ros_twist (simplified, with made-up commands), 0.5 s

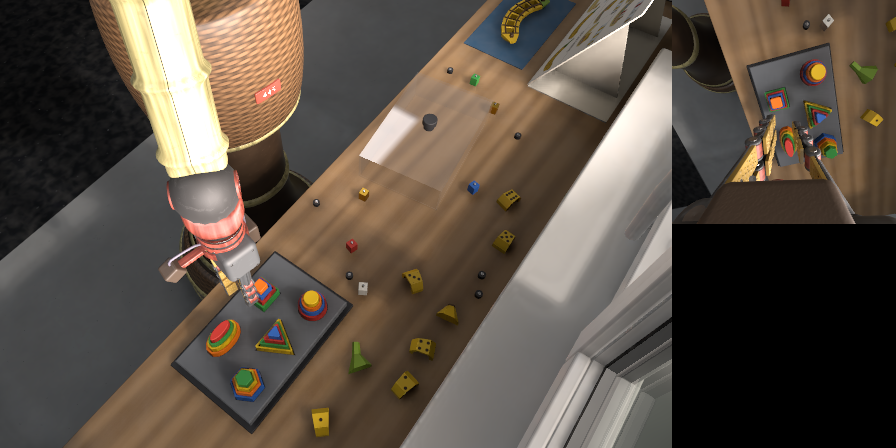R 476 -283 883, 0 -1 -100, 100 -3 0, 26. Base. Camera 859 -409 1684, -39 34 -85, 68 74 -2

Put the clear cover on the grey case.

twist: {linear: {x: -0.024, y: 0.235, z: 0.048}, angular: {x: 0.00, y: 0.00, z: -0.67}}
gripper: {position: 0.045}
cmd_vel: {linear: {x: 0.000, y: 0.000}, angular: {z: 0.000}}
